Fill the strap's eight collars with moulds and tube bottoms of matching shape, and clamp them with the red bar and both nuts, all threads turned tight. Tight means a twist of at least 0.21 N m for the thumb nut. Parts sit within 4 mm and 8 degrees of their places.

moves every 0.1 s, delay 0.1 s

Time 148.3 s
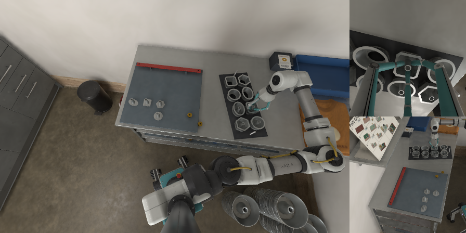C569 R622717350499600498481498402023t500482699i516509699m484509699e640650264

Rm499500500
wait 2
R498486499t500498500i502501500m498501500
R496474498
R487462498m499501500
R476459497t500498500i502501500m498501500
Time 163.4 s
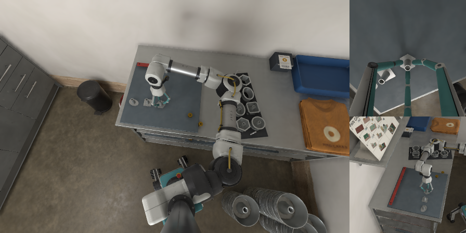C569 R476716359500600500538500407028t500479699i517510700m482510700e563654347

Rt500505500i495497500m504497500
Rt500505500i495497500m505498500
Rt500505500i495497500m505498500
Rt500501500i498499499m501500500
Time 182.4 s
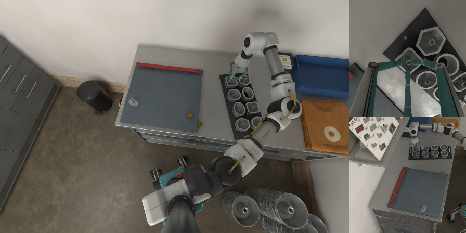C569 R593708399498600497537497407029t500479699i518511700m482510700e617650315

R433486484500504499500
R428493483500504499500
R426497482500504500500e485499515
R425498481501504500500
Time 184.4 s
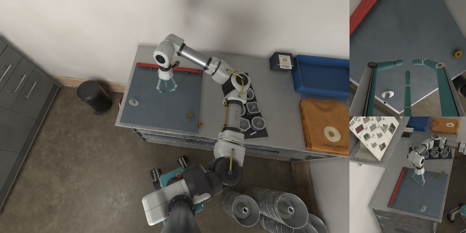C569 R484702374500600499517499401032t500478699i519511700m481511700e566647346

R425498481501504500500
R425498482501504500500e434494501
R425499482501504500500e434494497
R426499482501504501500
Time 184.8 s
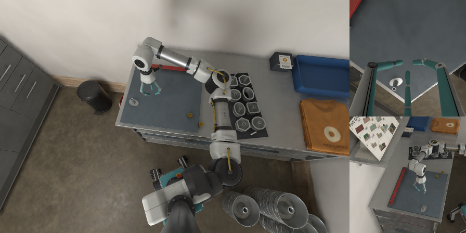C569 R461702369500600499512499401032t500478699i519511700m481511700e545646348

R430499482501504500500
R436500484501504500500
R450505487
R466511490501502501500
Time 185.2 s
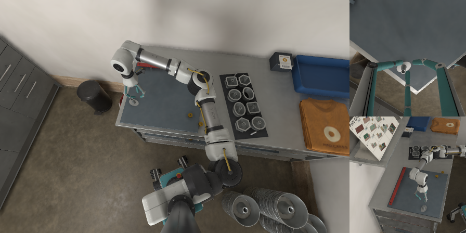C569 R439702364501600500508500400032t500478699i519511700m481511700e525644345

R481511494
hold
hold
hold
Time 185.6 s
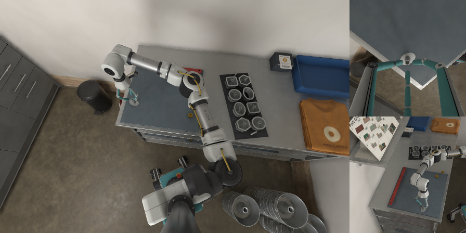C569 R431706362500600500506500400032t500478699i519511700m481511700e518645344

hold
hold
hold
R500511499
R500522499
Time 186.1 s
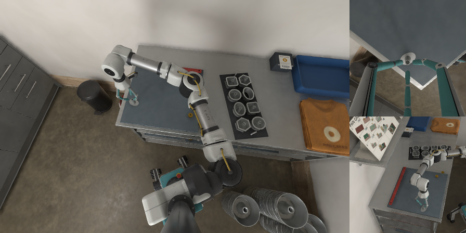C569 R431706362500600500506500400032t500478699i519511700m481511700e518645344

R500530499
R500528499
R500519498
R500510498500500500500
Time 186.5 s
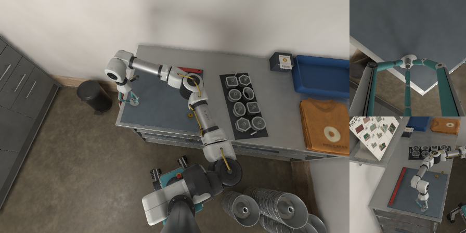C569 R431714362500600500506500400032t500478699i519511700m481511700e518649344

hold
Rt500503500i497498500m503499500
Rt500505500i495497500m504498500
Rm504498500
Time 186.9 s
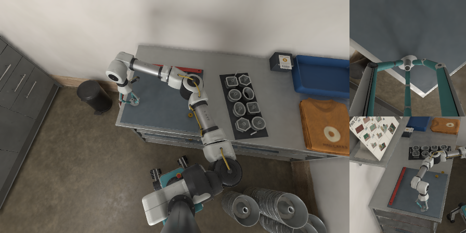C569 R431716362500600500506500400029t500479699i518510700m482511700e518650344

Rt500505500i495497500m504497500
Rt500505500i495497500m504497500
Rt500505500i495497500m504497500
Rt500499500i499499500m505498500
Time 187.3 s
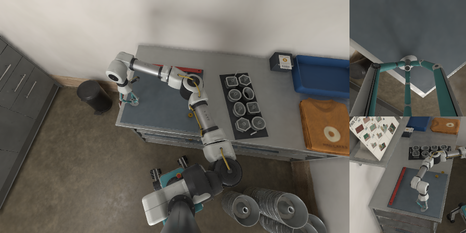C569 R431716362500600500506500400016t500485700i512507700m487507700e518651344

Rt500504499i494496498m505497498
Rt500510496i487492494m512493495
Rt500512496i485492494m513493495
Rm512493495
hold
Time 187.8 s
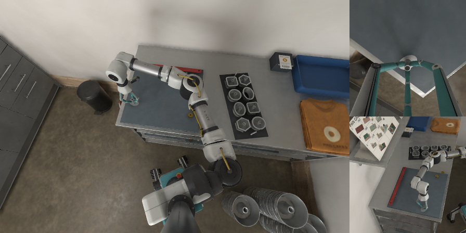C569 R431716362500600500506500400014t500486699i511507700m488507699e518651344

hold
R499486499
R500473499500501500500
R502458499500503500500
R507452498500505500500
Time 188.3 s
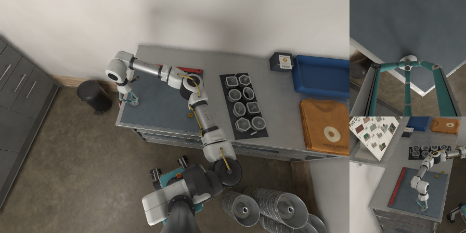C569 R431713362500600500506500400014t500487699i511507700m488507699e518649344

R520453499500506500500
R535459501500508500500
R553471503500509499500
R567483504500510500500
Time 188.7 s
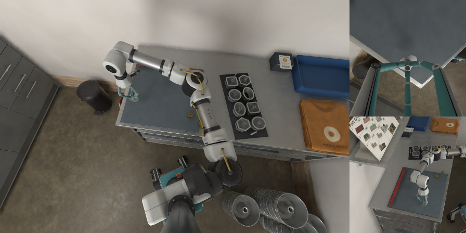C569 R436700362500600500500500400014t500487699i511507700m488507699e522642345

R575493504500511499500i487491494m513493495
R578497504500511500500
R578498503499511499500
R578499503499511499500i486491494m514492494
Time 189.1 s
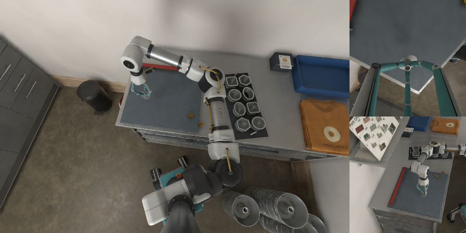C569 R457696364499600501489501401014t500487699i511506699m488507699e543642348

R578499503499512499500
R578499504499512499500
R579499504500511499500
R579499504500511499500
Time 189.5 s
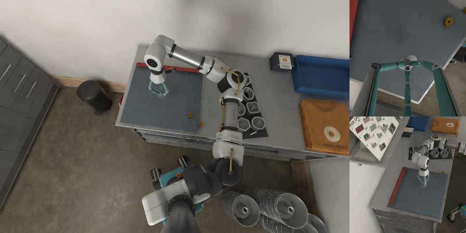C569 R481696366499600500477500403014t500486699i511506699m489506699e565644346

R579499503500511500500
R578498503500511500500
R578498503500511500500
R578499504499511499500e561502464
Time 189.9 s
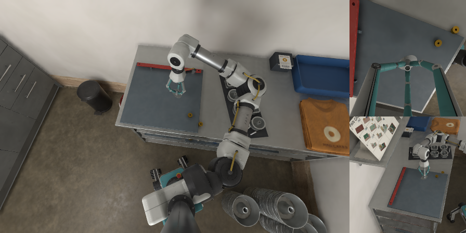C569 R505696367499600500465500406014t500486699i511506699m489506699e587646339

R578499504499512499500
R578499504500512499500
R578498503500511499500
R578498504500511499500t500510497i487492494m512493495
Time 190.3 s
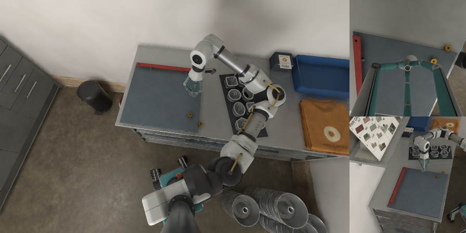C569 R529696369499600500454500411014t500486699i511506699m489506699e605647327

R578498504500511499500
R579499504500511499500
R579499503500511500500
R579499503500511500500
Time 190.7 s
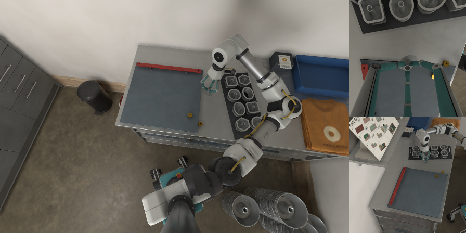C569 R554696371500600500444500417014t500486699i511506699m488506699e618648315

R578498504500512500500
R578498504500512499500
R578498504500512499500
R579498503500511499500
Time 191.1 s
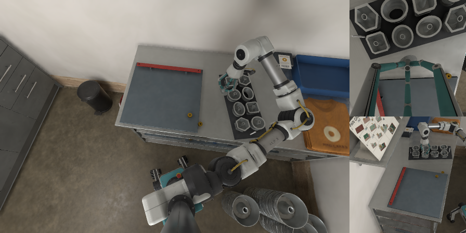C569 R578696373499600500434499425014t500486699i511506699m488506699e627649303

R579499503500511499500
R577500503500511499500
R571506503501511499500
R562514502501510499500
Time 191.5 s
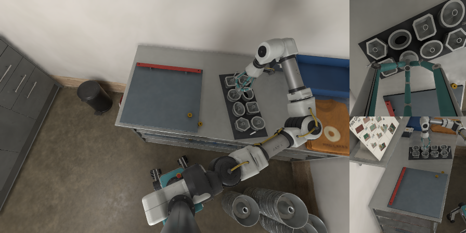C569 R602696375499600499425499433014t500486699i511506699m488506699e631649294

R544523501501508499500
R526527500
R511521500
hold
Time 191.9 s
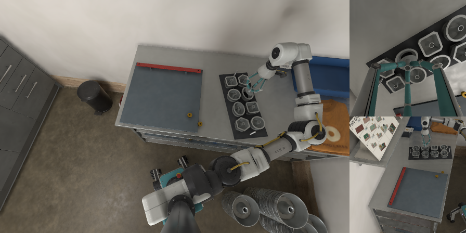C569 R618702376500600500420499441014t500486699i511506699m488506699e633649289

hold
hold
hold
hold
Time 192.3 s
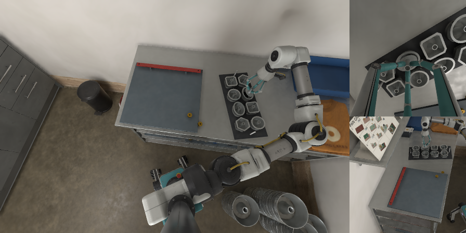C569 R619705376500600500419500441014t500486699i511506699m488506699e633650288

R498507498
R498515498
R498522498501501501500e502505496
R499524498502501502500e503505494
R499523498e503504494
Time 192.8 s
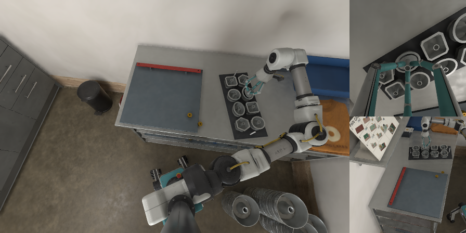C569 R619709376500600500419500441014t500486699i511506699m488506699e634650288

R499520498t500507497i490494496m509494496e503503496
R499514498t500502499i497498499m503498499
Rt500499500i501500500m499500500
Rt500499500i501501500m499501500
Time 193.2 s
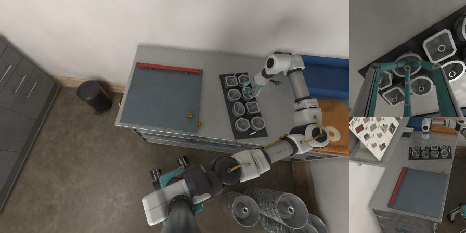C569 R619716375498600502419500442014t500486699i511507699m488506699e634651286

Rt500498500i501501500m499501500
Rt500498500i502501500m498501500
Rt500498500i502501500m498501500
Ri503501500m498501500
Rt500499500i502501500m499501500
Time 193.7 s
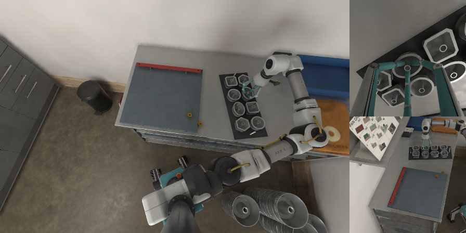C569 R619717376498600502419500442022t500482699i515509700m485508700e634651286

Rm499501500
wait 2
R500487499t500498501i502501500m498501500
R500476499
R499468499500495499500t500498500i501501500
R498467499500489499500
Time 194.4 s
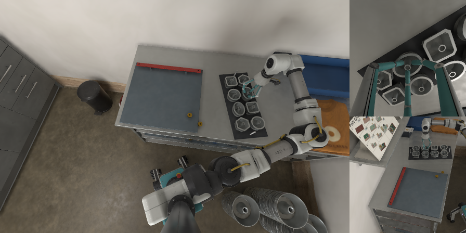C569 R619715376498600502419500442027t500480700i518510700m483510700e634651286

R494471502499482499500
R491475504499479499500t500497500i502501500m498501500
R485481508499480499500t500492500i507504500m493504500
R482487509499483499500t500487500i511507500m489507500
